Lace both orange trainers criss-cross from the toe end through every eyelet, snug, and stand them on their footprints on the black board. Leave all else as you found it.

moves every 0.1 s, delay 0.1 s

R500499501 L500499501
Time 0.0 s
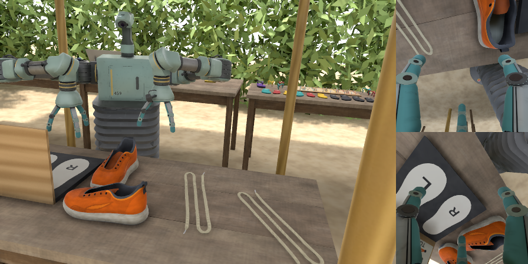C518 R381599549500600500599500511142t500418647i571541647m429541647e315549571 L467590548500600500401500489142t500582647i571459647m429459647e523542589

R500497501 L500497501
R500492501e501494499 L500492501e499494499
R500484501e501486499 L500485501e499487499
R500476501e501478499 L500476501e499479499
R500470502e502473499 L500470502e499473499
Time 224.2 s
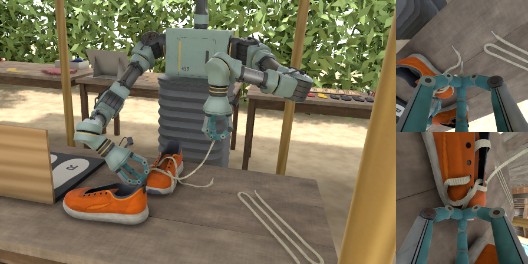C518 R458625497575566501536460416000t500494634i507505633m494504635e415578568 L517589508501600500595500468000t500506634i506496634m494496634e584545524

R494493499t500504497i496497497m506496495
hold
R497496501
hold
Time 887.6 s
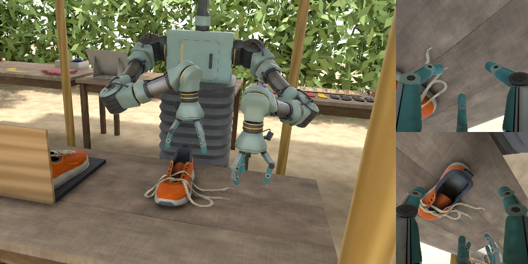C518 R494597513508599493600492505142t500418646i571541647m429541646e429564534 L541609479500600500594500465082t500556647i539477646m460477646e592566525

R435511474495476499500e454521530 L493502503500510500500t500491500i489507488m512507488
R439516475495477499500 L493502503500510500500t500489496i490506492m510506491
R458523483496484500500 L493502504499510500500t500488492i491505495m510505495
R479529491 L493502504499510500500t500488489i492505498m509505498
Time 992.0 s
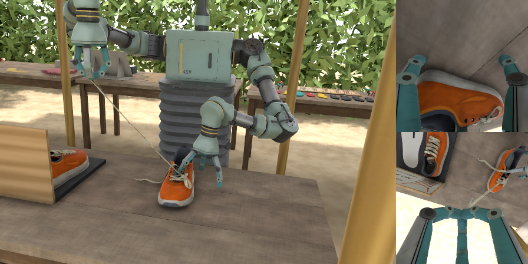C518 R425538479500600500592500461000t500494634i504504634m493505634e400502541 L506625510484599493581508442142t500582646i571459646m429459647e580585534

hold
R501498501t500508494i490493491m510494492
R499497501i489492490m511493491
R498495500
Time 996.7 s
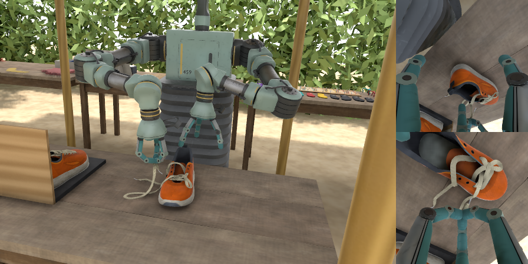C518 R468607494509600502486503401000t500494633i504504634m493504634e407538535 L504601531494600495592504461142t500582646i571459646m429459647e574556515

R508495505502482500500
R509495505502481500500
R511498506502481501500
R511499506502481500500
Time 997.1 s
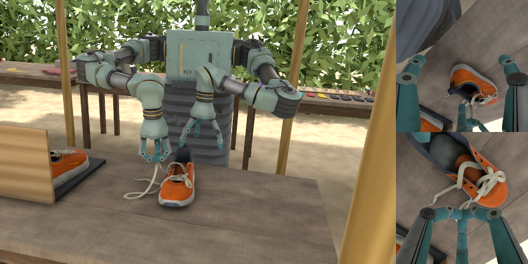C518 R470605495508599506506506400000t500494633i504504634m493504634e409538534 L505601531494600495592504461142t500582646i571459646m429459647e574556515

R509500505502487500500
R505499503501493500500
hold
hold
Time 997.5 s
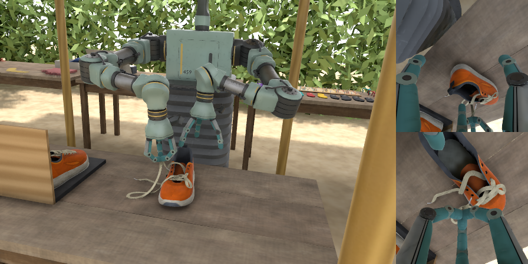C518 R473606496507599509520508402000t500494633i504504634m493504634e412538532 L505601531494600495592504461142t500582646i571459646m429459647e574556515

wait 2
R501499501
R501500502
R502501502
R502502502
R503501502
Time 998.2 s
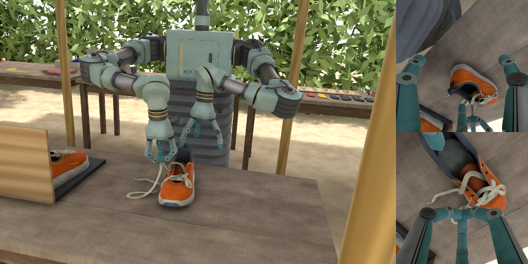C518 R473606496507599509520508402000t500494633i504504634m493504634e412538532 L505601531494600495592504461142t500582646i571459646m429459647e574556515

R503501502
R504501502
R504502502
R504502502
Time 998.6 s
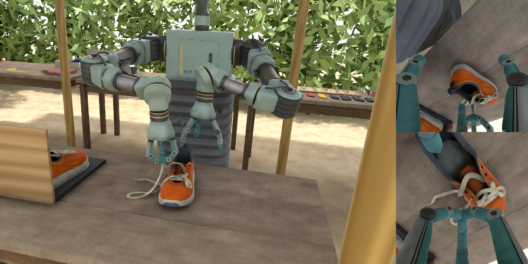C518 R474607497506599509520508402000t500494633i504504634m493504634e413539532 L505601531494600495592504461142t500582646i571459646m429459647e574556515

R503502502
hold
hold
hold
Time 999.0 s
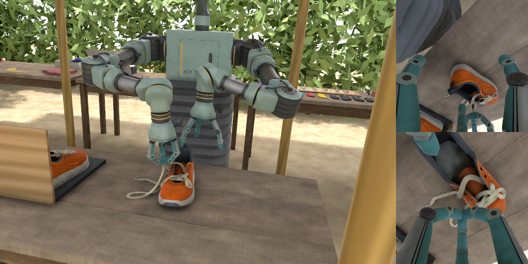C518 R475608497506599509520508402000t500494633i504504634m493504634e414540532 L505601531494600495592504461142t500582646i571459646m429459647e574556515

L500504492500498500500
R501499501 L500510482500497500500
L501515473500495500500
L502518473499496501500
R500500501501499498500 L502522481499497501500e506527514
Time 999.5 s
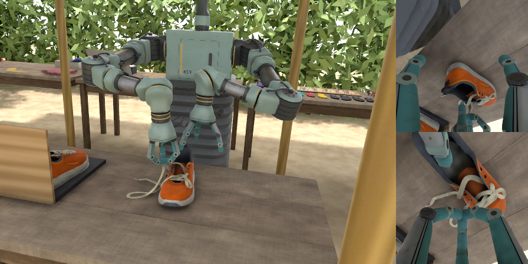C518 R475608497507599509520508402000t500494633i504504634m493504634e414540531 L504603527494600496593504463142t500582646i571459646m429459647e575559516

R500500501502498497500 L501527491e503531516
R500500501502498496500 L500526498e501529515
R500500500502499497500 L500522501e500523513
R500500500502499497500 L500518502
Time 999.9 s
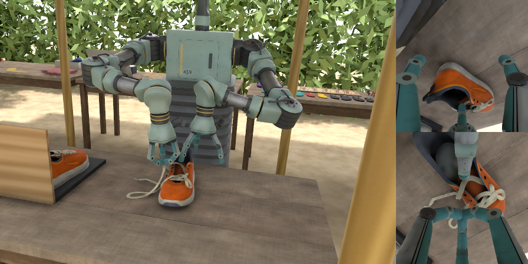C518 R475608497509599511522509403000t500494633i504504634m493504634e414541532 L505612521493600495594505466142t500582646i571459646m429459647e577568521

R500501500 L500516501
R501501501501499498500 L500516501
R500501501502499497500 L500516501
R500501500503497494500 L500513501
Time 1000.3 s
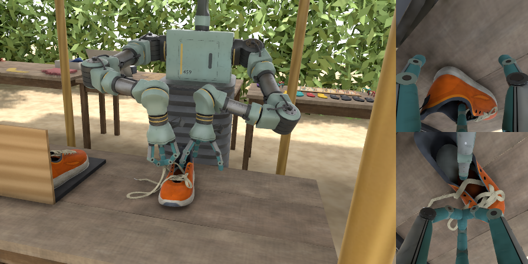C518 R475609496512598513523510403000t500494633i504504634m493504634e413542532 L505618521493600495594505466142t500582646i571459646m429459647e577573524

R500502499505496491500 L500509501
R500504499507495488500
R500505499508494487500 L500502501
R500505499508494488500 Lm500501499
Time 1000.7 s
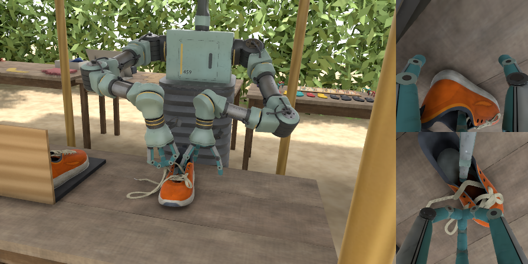C518 R476610496520596518528512405000t500494633i504504634m493504634e413545533 L505622521493600494594505465142t500582646i571459646m429459647e577577527

R500505499507495489500
R501503499
R501501500502498496500
R501499501
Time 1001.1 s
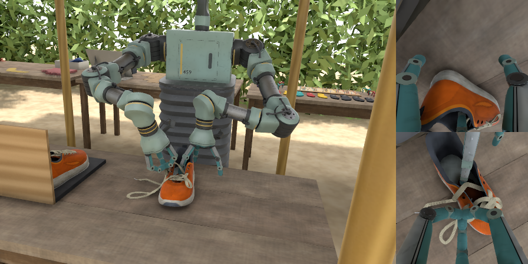C518 R476612496531591528535516408000t500494633i504504634m493504634e414550534 L505622521493600494594505465142t500583646i571459646m429459646e578577527

R500498501500500500500 Lm500501501
hold
hold
R501500501
R503502502 Lm500501501
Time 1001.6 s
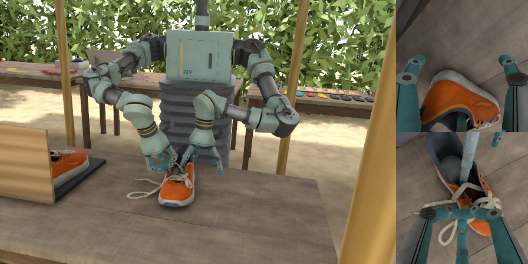C518 R476612496532591528536516408000t500494633i504504634m493504634e414550534 L505622521493600494594505465142t500583646i571459646m429459646e578577527

R504503502
R504503502
R504503502
R504503502
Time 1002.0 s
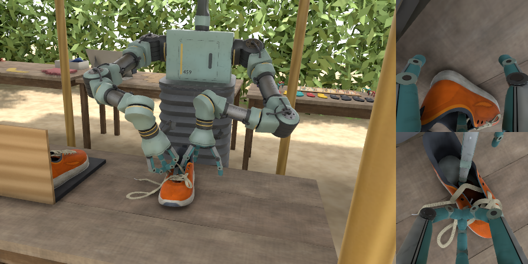C518 R477613496532591528536516408000t500494633i504504634m493504634e415551534 L505622521493600494594505465142t500583646i571459646m429459647e578577527

Lm500502500
L500498501
L500494501
L500488501
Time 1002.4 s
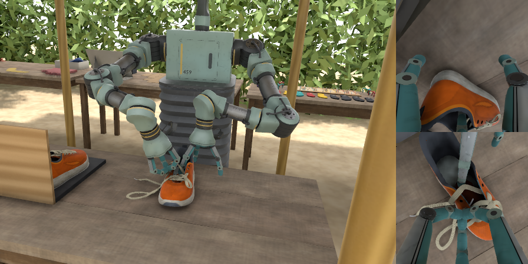C518 R478614496532591528536516408000t500494633i504504634m493504634e415551534 L505622521493600494594505465142t500583646i571459646m429459647e578577527

L500484501m500501500
R501499501 L500482501
L500482501e498488492
R501500501 L500482501e498488492
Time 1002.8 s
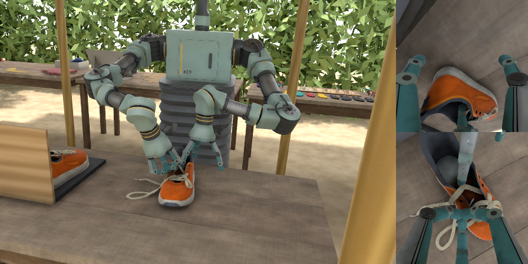C518 R478614496532591528536516408000t500494633i504504634m493504634e415551534 L505617521493600494594505466142t500583646i571459646m428459646e577573524

R501500502 L500482501e498488492
R502501502 L500481501e498486491
L500477501m501500500e498482490
L500473503m501499500
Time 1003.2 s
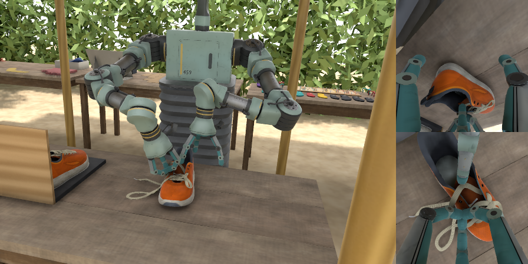C518 R479615496532591528536516408000t500494633i504504634m493504634e416552534 L505612521493600494594505466142t500583646i571459646m429460647e577569521

L499474511500501500500
L499478520500503500500
L498481528500504500500
L498483529500504500500
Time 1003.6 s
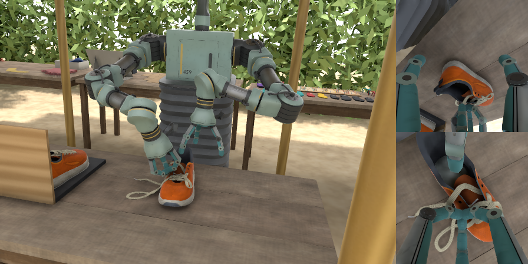C518 R479615496532591528536516408000t500494633i504504634m493504634e416552534 L504604525493600494593505464142t500583646i571459646m430459647e576561517

L499488522
hold
hold
hold
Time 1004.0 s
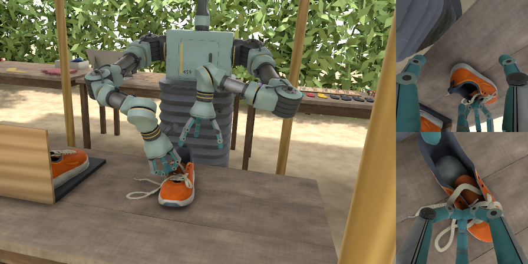C518 R479615496532591528536516408000t500494633i504504634m493504634e416552534 L504600531493600495592505461142t500583646i571459646m430459647e574556515

L500498501500501500500
hold
hold
R499497501i489493490
Rt500504496i494495493m507495494 L500499501
